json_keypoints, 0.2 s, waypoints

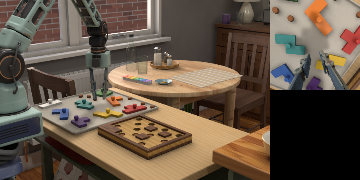R 494 146 78, -1 -1 -100, 69 -73 0, 30. Base. Camera -434 -1195 578, 62 73 -29, 76 -65 -1
{"arm": {"points": [495.3, 146.7, 198.1, 477.3, 164.0, 78.2, 511.3, 128.0, 78.1]}, "base": [0.0, 0.0, 0.000]}

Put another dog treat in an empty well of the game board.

{"arm": {"points": [513.0, 242.5, 197.6, 491.0, 254.4, 77.6, 533.8, 229.4, 77.5]}, "base": [-0.4, -0.4, 0.000]}
